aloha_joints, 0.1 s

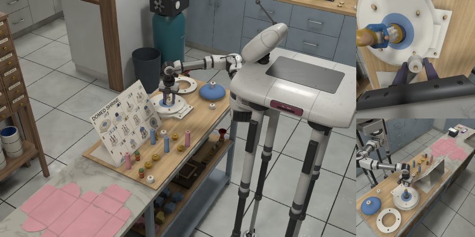R joints 64 101 -93 103 -80 85 112, 730 -104 115, -1 0 -100, -96 -29 0, 40. Torso joints 666. Base. Camera -309 1522 1477, 41 -68 -61, -86 -52 0
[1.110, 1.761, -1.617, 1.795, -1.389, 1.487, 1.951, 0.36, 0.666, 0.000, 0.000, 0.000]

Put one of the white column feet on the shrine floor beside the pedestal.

[1.106, 1.743, -1.644, 1.778, -1.413, 1.468, 1.949, 0.27, 0.666, 0.000, 0.000, 0.000]
